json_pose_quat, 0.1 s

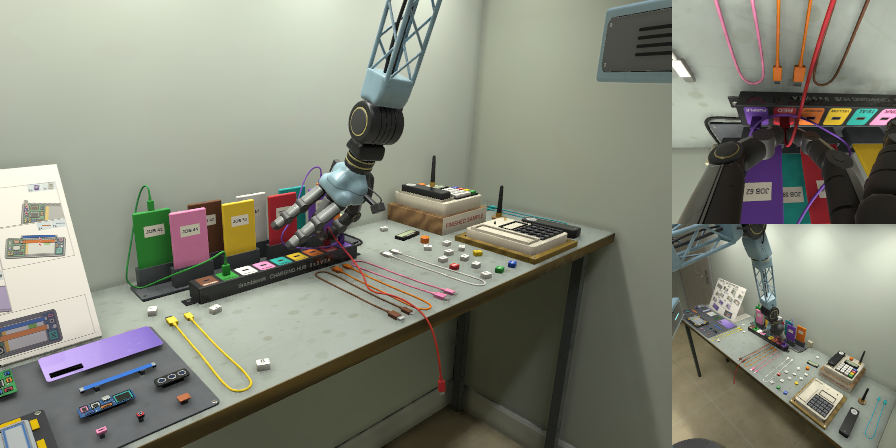R 651 510 895, 33 30 -89, -57 82 6, 1, tips 0 -12 176, 30 127 155, 0 13 179, -30 128 154. Base. Camera -398 589 1231, 95 -9 -29, -9 -100 0
{"arm": {"position": [0.651, 0.510, 0.895], "rotation": [0.210, -0.285, 0.930, 0.098], "gripper": 0.001, "thumb": [0.000, -0.012, 0.176], "index": [0.030, 0.127, 0.155], "middle": [0.000, 0.013, 0.179], "ring": [-0.030, 0.128, 0.154]}, "base": [0.000, 0.000, 0.000]}

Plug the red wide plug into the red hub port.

{"arm": {"position": [0.652, 0.510, 0.894], "gripper": 0.000, "thumb": [0.000, -0.010, 0.173], "middle": [0.000, 0.006, 0.176], "ring": [-0.030, 0.129, 0.153]}}
